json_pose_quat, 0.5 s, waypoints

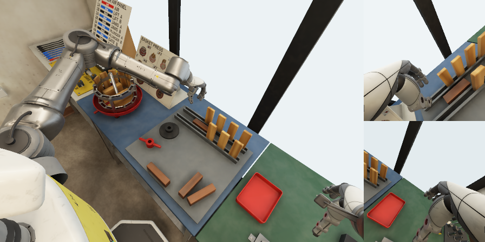R 558 -361 304, 0 0 -100, 100 0 0, 104, tips 9 -10 133, 25 112 135, 7 113 135, -11 113 131. L 717 214 190, -1 0 -100, -99 11 1, 34, tips 14 -26 134, 25 -76 135, 7 -76 135, -11 -44 71. Base. Camera 211 -175 782, 47 44 -77, 71 -70 3
{"right": {"position": [0.558, -0.361, 0.304], "rotation": [0.001, -0.707, -0.707, 0.001], "gripper": 0.104, "thumb": [0.009, -0.010, 0.133], "index": [0.025, 0.112, 0.135], "middle": [0.007, 0.113, 0.135], "ring": [-0.011, 0.113, 0.131]}, "left": {"position": [0.717, 0.214, 0.190], "rotation": [0.003, 0.668, -0.744, -0.004], "gripper": 0.034, "thumb": [0.014, -0.026, 0.134], "index": [0.025, -0.076, 0.135], "middle": [0.007, -0.076, 0.135], "ring": [-0.011, -0.044, 0.071]}, "base": [0.000, 0.000, 0.000]}

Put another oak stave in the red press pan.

{"left": {"position": [0.757, 0.138, 0.175], "rotation": [-0.002, 0.713, -0.701, -0.003], "gripper": 0.035, "thumb": [0.015, -0.026, 0.134], "middle": [0.007, -0.077, 0.135], "ring": [-0.011, -0.043, 0.070]}}
